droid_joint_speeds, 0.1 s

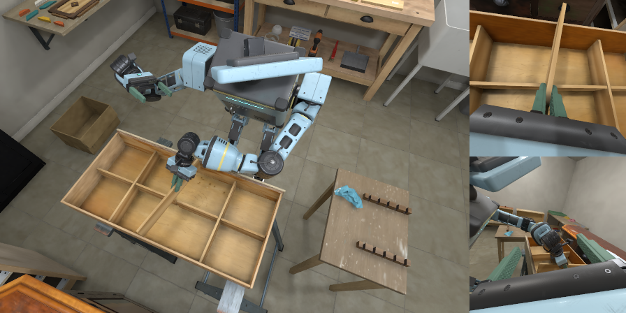R joints 44 53 38 130 -50 73 -44, 352 -291 437, 36 93 -7, 85 -29 43, 110. L joints 109 -8 -78 80 -140 90 71, 574 -143 186, 60 -11 -79, -18 -98 0, 9. Torso joints 362. Base. Camera 851 208 1093, -48 -17 -86, -37 93 2

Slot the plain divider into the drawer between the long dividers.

[0.00, 0.00, -0.01, 0.00, 0.00, 0.00, 0.00, 0.00, 0.00, -0.09, -0.05, -0.08, -0.10, 0.11, 0.22, 1.00, 0.000, 0.000, 0.000, 0.00]
